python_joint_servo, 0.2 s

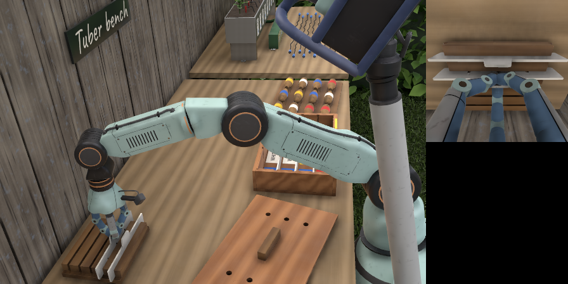R joints -25 45 48 -5 77 -44, 580 270 72, 0 0 -100, 34 94 0, 0, tips 0 -7 145, 5 2 145, -9 6 147. Torso joints 156. Base. Camera -81 975 846, 39 -77 -50, -91 -40 -9
arm.servo_j([-0.439, 0.782, 0.840, -0.088, 1.342, -0.775])
arm.gripper.move(0.000)
arm.move_thumb(0.000, -0.007, 0.145)
arm.move_index(0.005, 0.002, 0.145)
arm.move_middle(-0.009, 0.006, 0.147)
torso.move(0.156)
base.move(0.000, 0.000, 0.000)

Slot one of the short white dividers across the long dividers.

arm.servo_j([-0.444, 0.766, 0.777, -0.088, 1.422, -0.778])
arm.gripper.move(0.023)
arm.move_thumb(0.000, 0.013, 0.132)
arm.move_index(-0.020, -0.011, 0.123)
arm.move_middle(0.019, -0.011, 0.124)
